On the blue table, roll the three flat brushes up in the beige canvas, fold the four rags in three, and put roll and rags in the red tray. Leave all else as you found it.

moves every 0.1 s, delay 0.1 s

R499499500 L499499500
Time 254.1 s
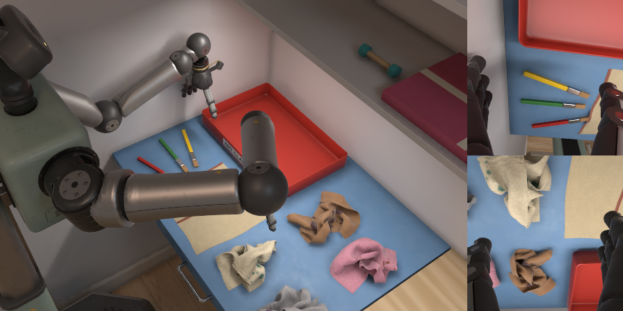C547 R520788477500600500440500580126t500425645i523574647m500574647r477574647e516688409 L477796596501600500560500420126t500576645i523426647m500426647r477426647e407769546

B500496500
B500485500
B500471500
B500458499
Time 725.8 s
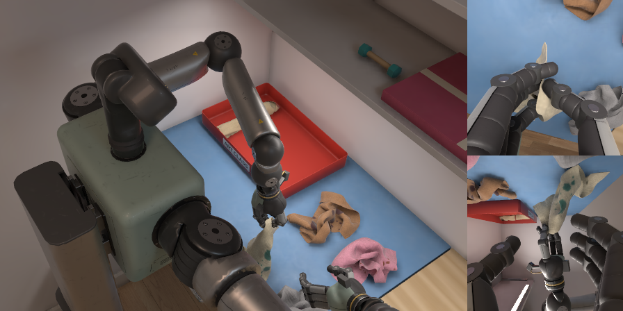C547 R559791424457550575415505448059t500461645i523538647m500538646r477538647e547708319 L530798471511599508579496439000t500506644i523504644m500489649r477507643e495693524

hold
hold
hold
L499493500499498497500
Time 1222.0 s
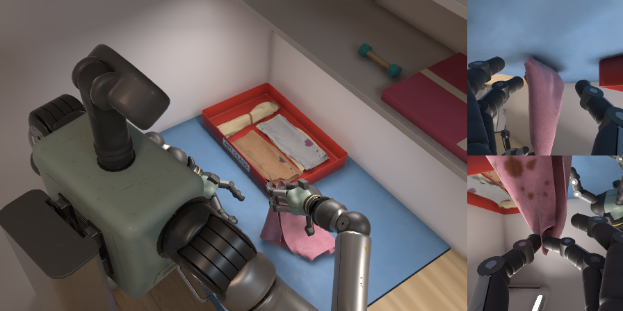C547 R539777485461550577411500455000t500487646i523538647m500505642r477538647e559752356 L506813495575561475532500595061t500547647i523446647m500468647r477446647e378765497

Lt500503501m500506500
Lt500503501m500506500
Lt500504501m500506500
Lt500504501m500506500
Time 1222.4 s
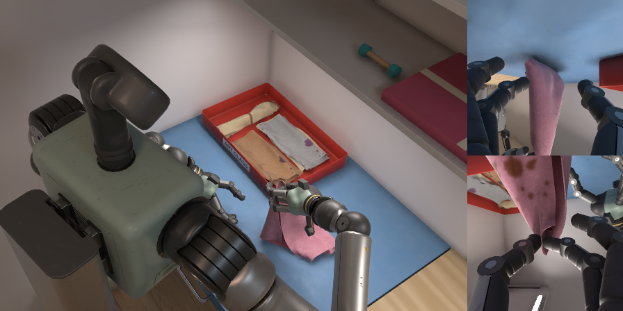C547 R539777485461550577411500455000t500487646i523538647m500505642r477538647e559752356 L506813495575561475532500595057t500551648i523446647m500476647r477446647e378765497

Lt500505500m500506499
Lt500505500
Lt500505500e499494509
Lt500505500e498486520
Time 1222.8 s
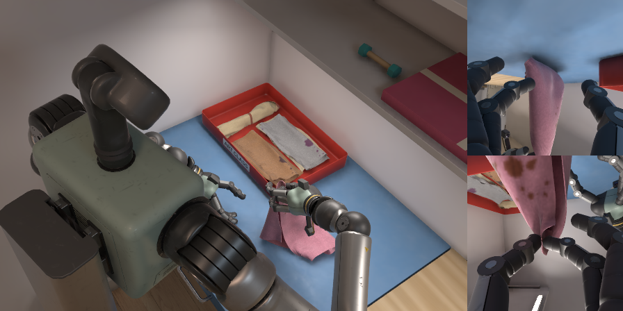C547 R539777485461550577411500455000t500487646i523538647m500505642r477538647e559752356 L506813495575561475532500595057t500556649i523446647m500481647r477446647e378764499

Lt500505500m500501500e498482524
Re498503502 L499499501t500505500e499482524
Lt500505499e501482523
Lt500505499e502483522
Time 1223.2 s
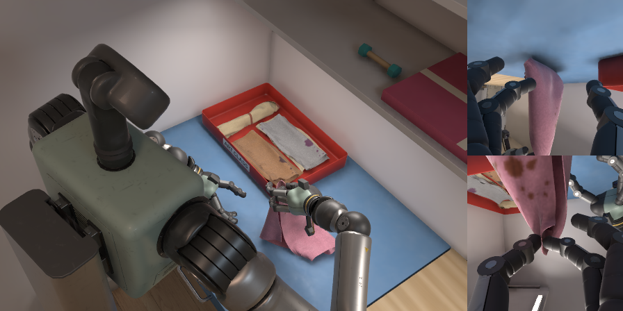C547 R539777486461550577411500455000t500487646i523538647m500505642r477538647e558753356 L506813495575561475532500595062t500562648i523446647m500482646r477446647e377756509

Lt500505499e503483521
L499500499500499500500e503484518
L499500496500497500500t500504499e500492507
R499500499 L498501492500494500500t500504499e496501496
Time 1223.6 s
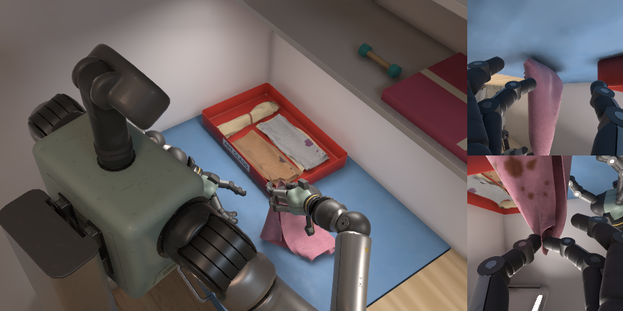C547 R539777486461550577411500455000t500487646i523538647m500505642r477538647e558753356 L506813495575561476530500595067t500567647i523446647m500482646r477446647e377750515

L497502486500490500500t500504499
L498501483500487500500
L499502483500486500500t500503499
L501502483501486500500t500503499
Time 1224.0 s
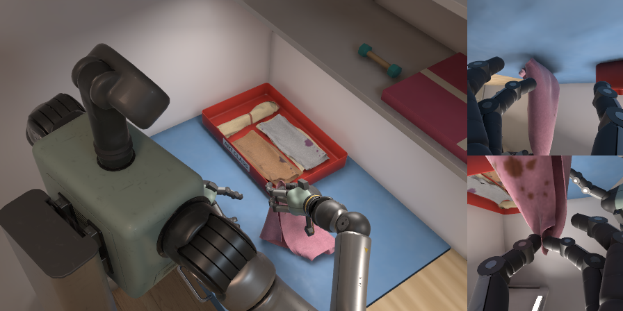C547 R539777485461550577411500455000t500487646i523538647m500505642r477538647e558753356 L505814489578561489513501599071t500570647i523446647m500482646r477446647e374754509

L502502483501486501500
L502502483500486501500t500502500
L504502483500486500500t500502500
L506502484500485500500t500503499
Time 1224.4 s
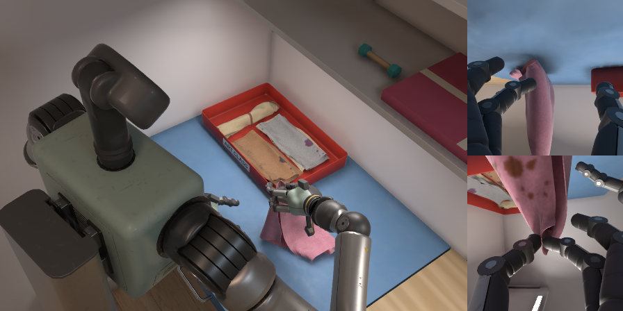C547 R539778485461550577411500455000t500487646i523538647m500505642r477538647e558753356 L507815482578562506492501600074t500573646i523446647m500482646r477446647e374762497

L507501484500485500500t500504498
L508501485501486500500t500505498
L509502485501486501500t500503499
L510502485500485501500t500502499
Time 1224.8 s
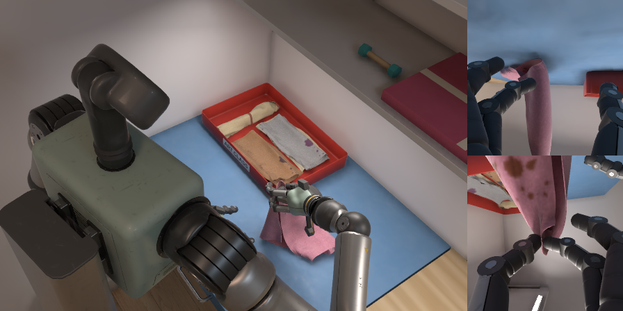C547 R539777485461550577411500455000t500487646i523538647m500505642r477538647e558753356 L511816476574563522471501596078t500578644i523446647m500482646r477446647e381772481

L512501484500485500500
L512501484501485500500
L512501485501486501500
L512501486500486501500
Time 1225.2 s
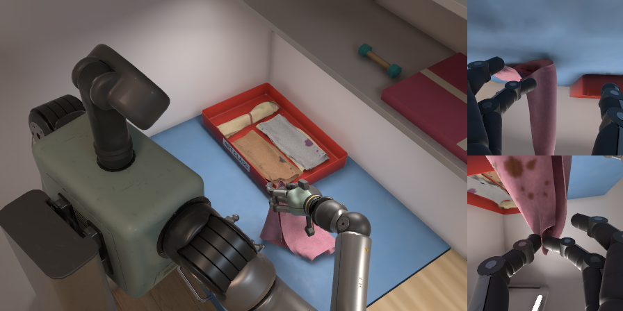C547 R539778485461550577411500455000t500487646i523538647m500505642r477538647e558753356 L516817470567564537451500587078t500578644i523446647m500482646r477446647e394780462

L513502487500486500500
L514502488500486500500
L517502490500487501500
L518503493500489501500e539499479
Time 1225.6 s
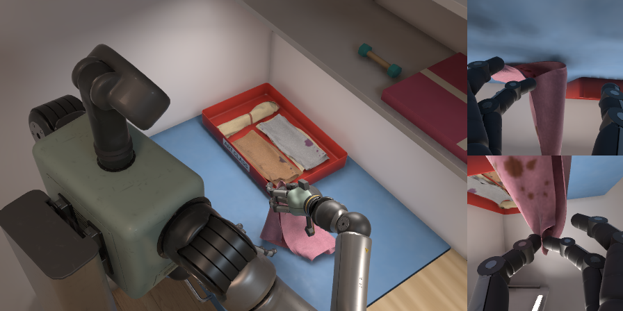C547 R539778485461550577411500455000t500487646i523538647m500505642r477538647e558753356 L523818466558564550435500576079t500578644i523446647m500482646r477446647e409781446

L516503496500491500500e534499491
L512501498501493500500e526498496
L506499499
hold
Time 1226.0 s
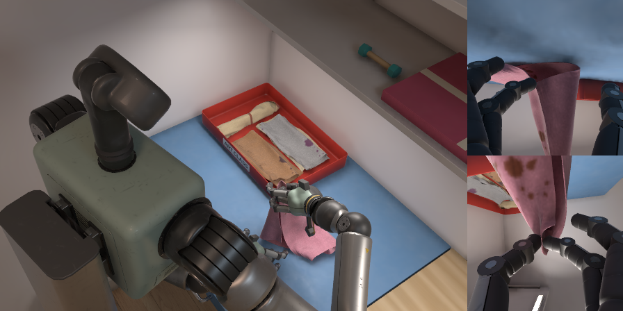C547 R540778485461550577411500455000t500487646i523538647m500505642r477538647e558753356 L529819464552564556427499569079t500578644i523446647m500482646r477446647e420780443

hold
hold
hold
L499500500
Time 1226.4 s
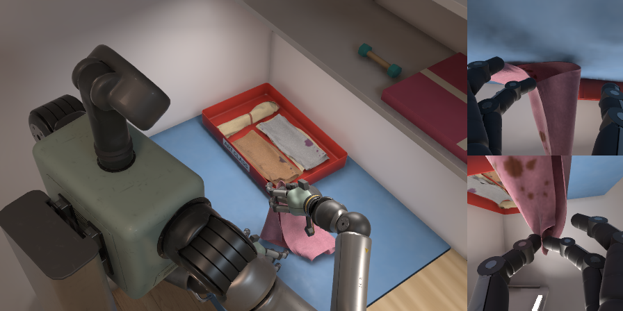C547 R539777485461550577411500455000t500487646i523538647m500505642r477538647e558753356 L529819464552564556427499569079t500578644i523446647m500482646r477446647e420780443

hold
hold
hold
Le503501507
Le506501514
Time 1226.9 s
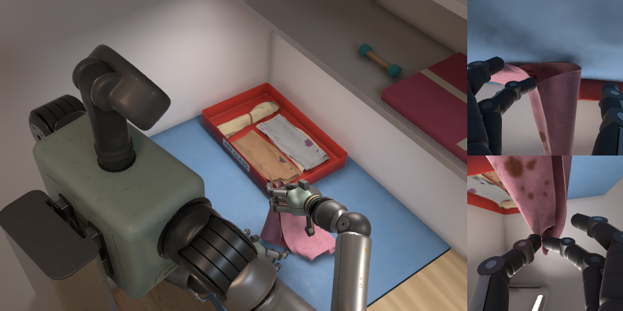C547 R539778485461550577411500455000t500487646i523538647m500505642r477538647e558753356 L529819464552564556427499569079t500578644i523446647m500482646r477446647e421780444

L499499501e508501518
L500499501e507501512
L502500501e503500501
L504500500e504499497
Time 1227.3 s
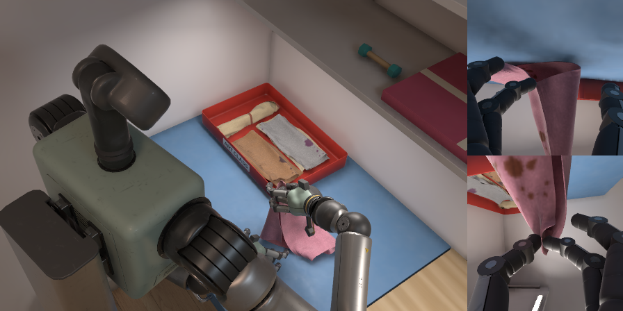C547 R539778485461550577411500455000t500487646i523538647m500505642r477538647e558753356 L529819465552564556427499569079t500578644i523446647m500482646r477446647e423780449

L506499500e507499502
L507499501499500499500e509499505
L508500502
L507500502
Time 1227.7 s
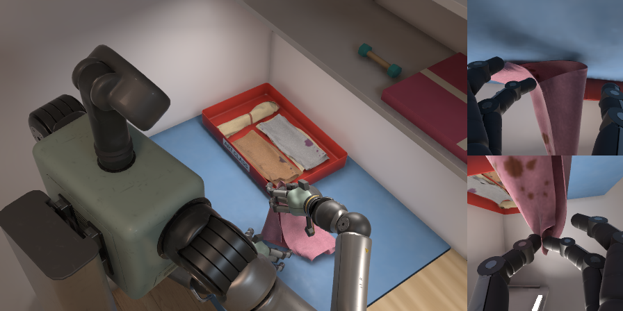C547 R539778485461550577411500455000t500487646i523538647m500505642r477538647e558753356 L532819465553565555427500569079t500578644i523446647m500482646r477446647e426780450

L507499503e509499506
L506499504e509499508
L506500505e507499506
L507500505e507499505
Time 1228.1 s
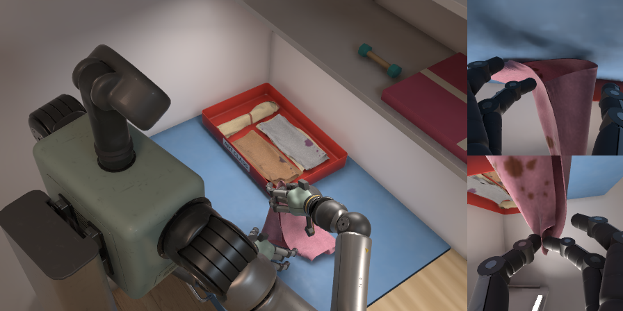C547 R539778485461550577411500455000t500487646i523538647m500505642r477538647e558753356 L536819467553565555427500569079t500578644i523446647m500482646r477446647e429780452

L507500506e508499507
L506499507e508499508
L506499507e506499506
L506500506e505499504
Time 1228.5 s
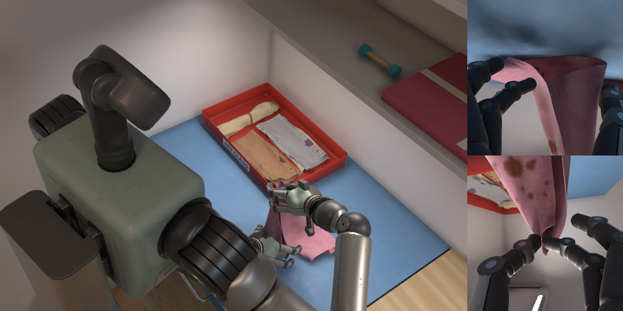C547 R539778485461550577411500455000t500487646i523538647m500505642r477538647e558753356 L539820469553565555427501569079t500578644i523446647m500482646r477446647e432779455

L505500506
L502499505
L499499504e498500498
L497499506e496501498
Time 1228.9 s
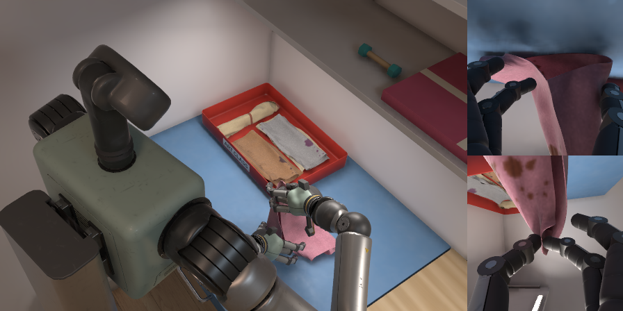C547 R539778485461550577411500455000t500487646i523538647m500505642r477538647e558753356 L541820472553565555428500569079t500578644i523446647m500482646r477446647e432779456

L495499507
L494499508
L494499509
L494499508
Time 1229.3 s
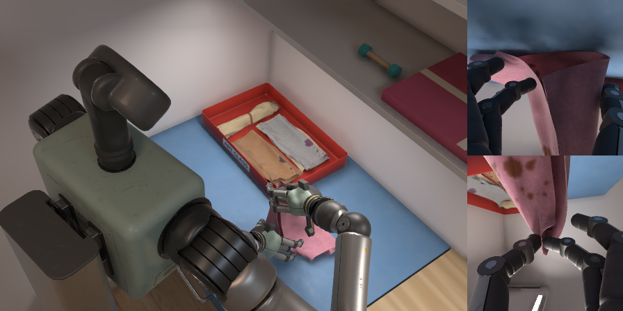C547 R539778485461550577411500455000t500487646i523538647m500505642r477538647e558753356 L540820475553565555428501569079t500578644i523446647m500482646r477446647e430780457

L493499507
L493499506
L492499506
L492500505
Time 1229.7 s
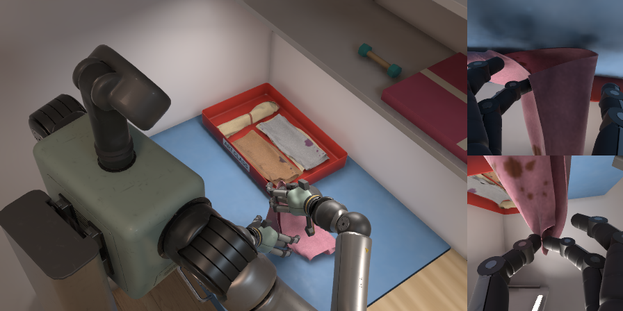C547 R539778485461550577411500455000t500487646i523538647m500505642r477538647e558753356 L537820478553565555428501569079t500578644i523446647m500482646r477446647e427780459

L494499504
L496499502
hold
hold
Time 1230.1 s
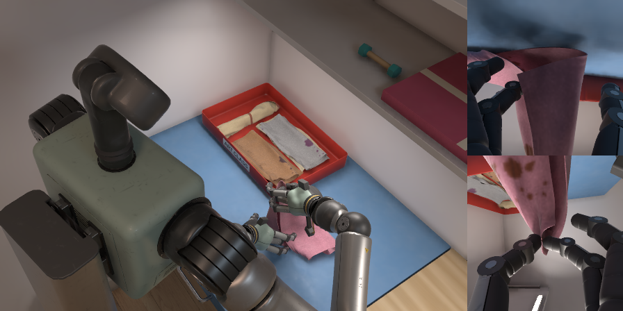C547 R539778485461550577411500455000t500487646i523538647m500505642r477538647e558753356 L535820479553565555428501569079t500578644i523446647m500482646r477446647e425781460

hold
hold
L497499500
L494499500500501500500
L492499500500502500500
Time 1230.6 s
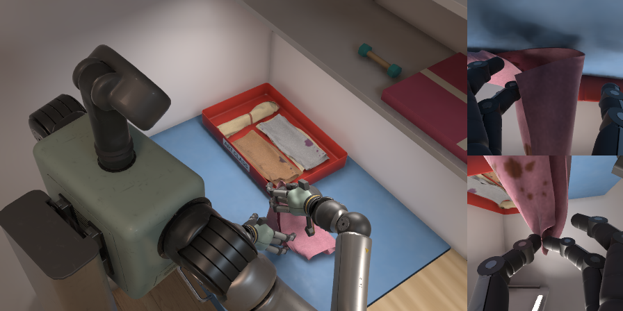C547 R539778485461550577411500455000t500487646i523538647m500505642r477538647e558753356 L534820479553565555428500569079t500578644i523446647m500482646r477446647e424781461

L490499500500503500500
L490499500501503500500
L490499500501502500500
L490498500500502499500
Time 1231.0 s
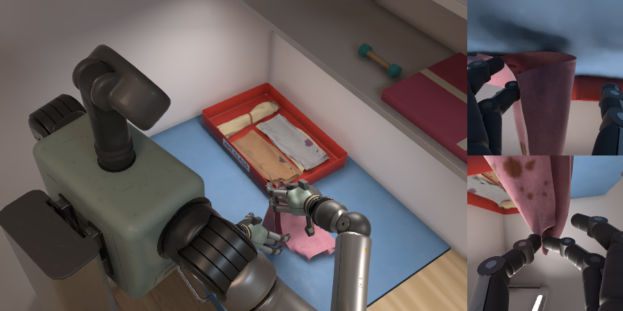C547 R539778485461550577411500455000t500487646i523538647m500505642r477538647e558753356 L531820479555564553431500572079t500578644i523446647m500482646r477446647e420781463

L490499501500503499500
L490499501500504500500
L489499501500504500500
L489499500500504500500
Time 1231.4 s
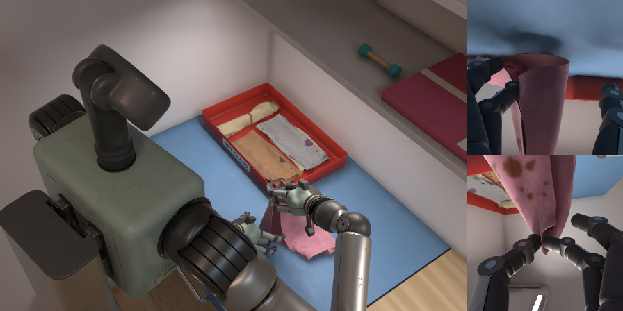C547 R539778485461550577411500455000t500487646i523538647m500505642r477538647e558753356 L527819479558564550435500576079t500578644i523446647m500482646r477446647e413781466

L489500500500504500500
L490500501500504500500
L490499502500504500500
L490499502500504500500
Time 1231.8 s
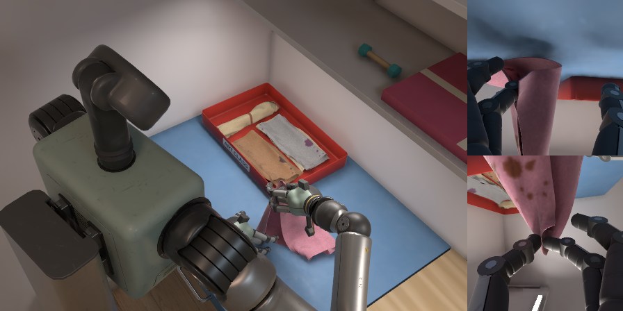C547 R539778485461550577411500455000t500487646i523538647m500505642r477538647e558753356 L523820479561564547439500580079t500578644i523446647m500482646r477446647e407781470

L490499503500504500500
L491499504500504500500
L491500504500504499500
L490500504500505499500
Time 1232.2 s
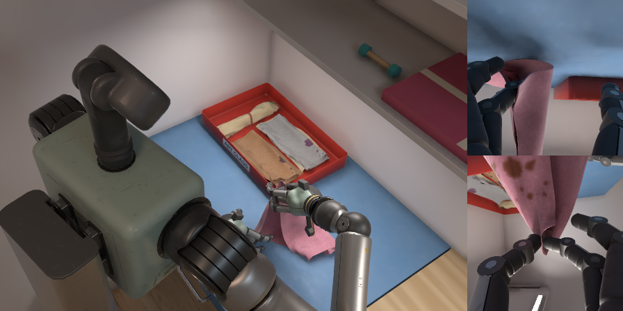C547 R539778485461550577411500455000t500487646i523538647m500505642r477538647e558753356 L519820481564564543444500583079t500578644i523446647m500482646r477446647e401779475

L490499504500505500500
L492499504500503500500
L494500503500502500500
hold
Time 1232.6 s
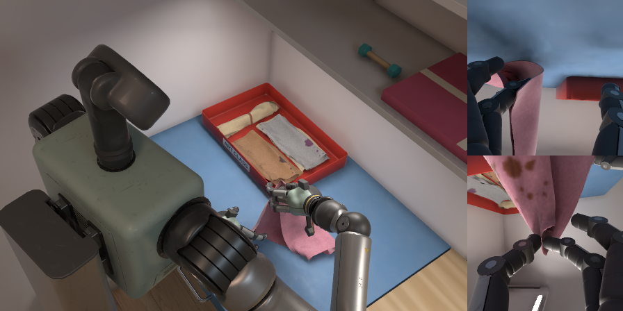C547 R539778485461550577411500455000t500487646i523538647m500505642r477538647e558753356 L516820482566564540449500586079t500578644i523446647m500482646r477446647e395777479

L499499500
hold
L499499500
hold
Lt500500499
Lt500492503
Lt500485506
Lt500485505
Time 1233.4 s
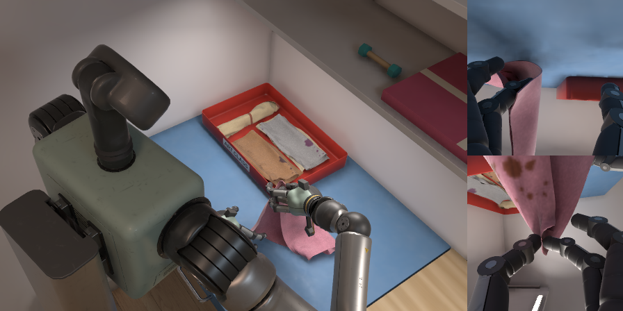C547 R539778485461550577411500455000t500487646i523538647m500505642r477538647e558753356 L516820482566564539449500586075t500575645i523446647m500482646r477446647e395777479

Lt500484505
Lt500484504
Lt500484503
Lt500484502
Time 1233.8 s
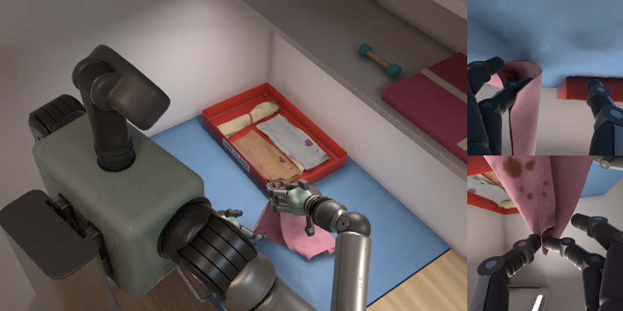C547 R539778485461550577411500455000t500487646i523538647m500505642r477538647e558753356 L516820482566564539449500586057t500557651i523446647m500482646r477446647e395777479

Lt500483501
Lt500484501
Lt500486500
Lt500489499
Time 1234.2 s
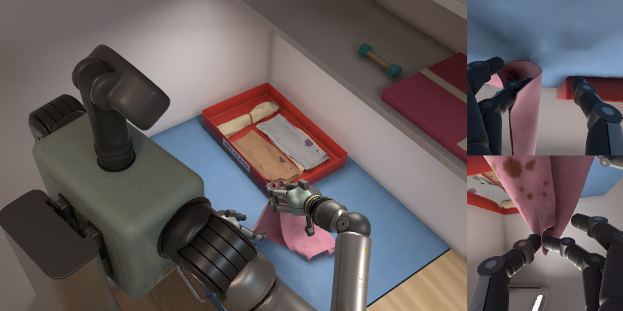C547 R539778485461550577411500455000t500487646i523538647m500505642r477538647e558753356 L516820482566564539449500586039t500539653i523446647m500482646r477446647e395777479

hold
L499499500t500494498
Lt500494498
L500498501t500494498
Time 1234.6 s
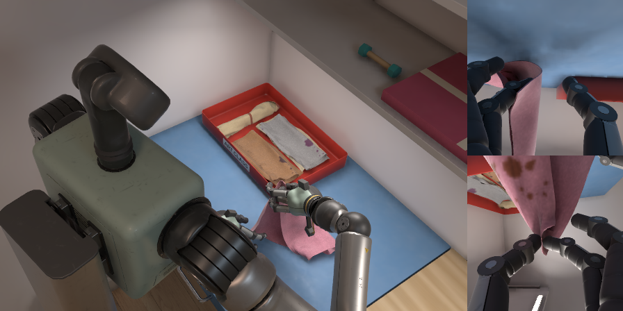C547 R539778485461550577411500455000t500487646i523538647m500505642r477538647e558753356 L516820482566564539449500586029t500529651i523446647m500482646r477446647e395777479

L500497501t500494498
L500496501t500494497
L500496501t500495497
L501497501t500495497
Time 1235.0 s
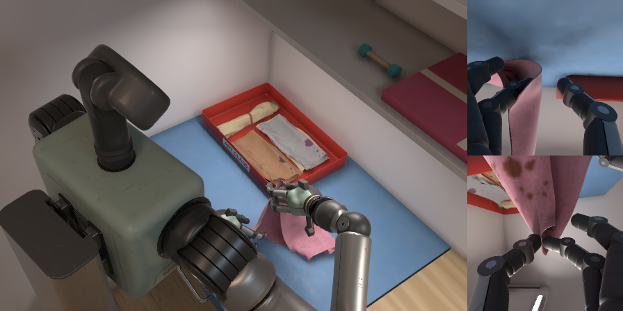C547 R539778485461550577411500455000t500487646i523538647m500505642r477538647e558753356 L516819483566564539449500586022t500522648i523446647m500482646r477446647e395777480

L501497501t500495497
L500497501
L500497501
hold
